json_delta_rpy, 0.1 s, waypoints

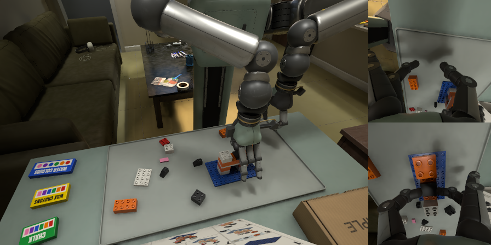R 546 -18 79, 0 0 -100, 98 20 0, 25, tips 0 -23 129, 23 84 143, 0 20 130, -23 79 145. L 398 138 86, -5 -2 -100, 97 23 -5, 43, tips 0 31 145, 23 -103 129, 0 -30 147, -23 -100 131. Base. Camera 936 -195 560, -76 1 -65, 4 100 -3

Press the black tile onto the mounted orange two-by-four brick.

{"right": {"position": {"x": -0.1, "y": -0.5, "z": 0.9}, "rotation": {"roll": 0.0, "pitch": 0.0, "yaw": -0.1}, "grip": 0.23, "thumb": {"thumb_x": 0.0, "thumb_y": -2.3, "thumb_z": -0.1}, "index": {"index_x": 0.0, "index_y": 1.3, "index_z": -0.2}, "middle": {"middle_x": 0.0, "middle_y": 2.7, "middle_z": 0.1}, "ring": {"ring_x": 0.0, "ring_y": 0.7, "ring_z": -0.3}}, "left": {"position": {"x": -0.4, "y": 0.5, "z": 0.9}, "rotation": {"roll": 0.2, "pitch": -0.5, "yaw": -0.2}, "thumb": {"thumb_x": 0.0, "thumb_y": -0.1, "thumb_z": 0.1}, "index": {"index_x": 0.0, "index_y": 0.9, "index_z": 0.5}, "middle": {"middle_x": 0.0, "middle_y": -0.7, "middle_z": -0.9}, "ring": {"ring_x": 0.0, "ring_y": -3.6, "ring_z": -3.6}}, "base": {"forward": 0.6, "left": 0.1, "turn_left": 0.0}}
